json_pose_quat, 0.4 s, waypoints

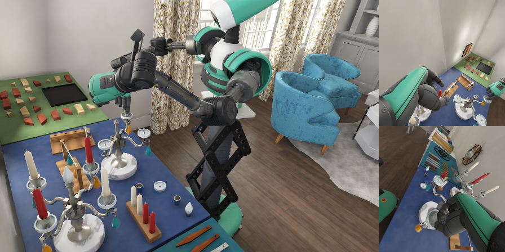R 469 -53 265, 1 3 -100, -3 100 3, 13, tips 16 27 124, 16 66 125, 6 44 64, -10 41 57, -21 41 52. L 551 371 552, -13 -68 -72, -98 18 0, 14, tips 15 -26 124, 16 -68 126, 6 -43 74, -10 -40 66, -21 -39 59. Base. Camera 562 1089 891, -29 -80 -52, -95 29 9
{"right": {"position": [0.469, -0.053, 0.265], "rotation": [0.003, -0.014, 1.000, 0.014], "gripper": 0.013, "thumb": [0.016, 0.027, 0.124], "index": [0.016, 0.066, 0.125], "middle": [0.006, 0.044, 0.064], "ring": [-0.010, 0.041, 0.057], "little": [-0.021, 0.041, 0.052]}, "left": {"position": [0.551, 0.371, 0.552], "rotation": [0.288, 0.591, -0.714, 0.240], "gripper": 0.014, "thumb": [0.015, -0.026, 0.124], "index": [0.016, -0.068, 0.126], "middle": [0.006, -0.043, 0.074], "ring": [-0.010, -0.040, 0.066], "little": [-0.021, -0.039, 0.059]}, "base": [0.000, 0.000, 0.000]}

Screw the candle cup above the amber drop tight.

{"right": {"position": [0.468, -0.053, 0.265], "rotation": [0.000, 0.344, 0.939, 0.022], "gripper": 0.000, "thumb": [0.019, 0.046, 0.119], "index": [0.019, 0.047, 0.119], "middle": [0.006, 0.045, 0.062], "little": [-0.021, 0.041, 0.051]}, "left": {"rotation": [0.290, 0.590, -0.715, 0.239], "gripper": 0.015, "index": [0.015, -0.068, 0.126], "middle": [0.007, -0.044, 0.073]}, "base": [0.000, 0.000, -0.001]}
